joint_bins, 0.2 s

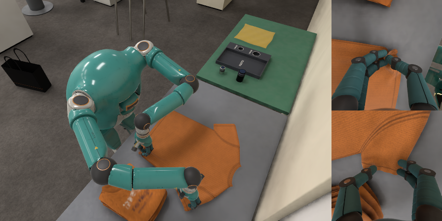R joints 108 58 -80 70 96 -84 50, 628 -236 33, 0 1 -100, 97 -23 0, 45, tips 0 -31 145, 12 32 147, -12 30 146. L joints 115 16 -76 100 -94 84 -71, 336 -153 29, -1 -9 -100, -100 -2 1, 0, tips 0 5 142, 12 -7 145, -12 -4 144. Torso joints 383. Base. Camera 710 -526 1000, -34 53 -78, 84 54 0

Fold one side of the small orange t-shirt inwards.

128 128 130 128 127 127 110 111 128 126 128 128 130 128 128 130 128 128 128 128 128 128 128 128 0 128 128 128 128 128 128 128 128 128 128 128 128 128
